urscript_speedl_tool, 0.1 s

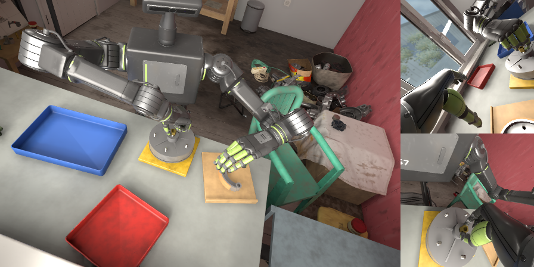R 10 615 523, 0 100 0, 78 0 62, 7, tips 15 30 125, 15 62 127, 6 44 74, -10 40 66, -22 39 59. L 188 561 373, -37 88 -30, 83 46 32, 96, tips 15 12 123, 21 -106 124, 4 -106 125, -13 -107 122, -28 -104 102. Base. Camera 733, 13 76 64, 99 -16 0

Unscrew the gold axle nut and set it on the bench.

speedl(in_tool([-0.005, -0.006, -0.003, 0.00, 0.00, -1.12]), a=5) # right
rq_move(255) # right
set_thumb([0.010, 0.057, -0.026]) # right
set_index([0.012, -0.054, -0.020]) # right
set_middle([0.003, -0.003, -0.023]) # right
set_ring([0.000, 0.001, -0.020]) # right
set_little([0.008, 0.000, -0.011]) # right
speedl(in_tool([0.000, 0.000, 0.000, 0.00, 0.00, 0.00]), a=5) # left
rq_move(0) # left
set_thumb([0.000, 0.000, 0.000]) # left
set_index([0.000, 0.000, 0.000]) # left
set_middle([0.000, 0.000, 0.000]) # left
set_ring([0.000, 0.000, 0.000]) # left
set_little([0.000, 0.000, 0.000]) # left
set_base([0.000, 0.000, 0.00])
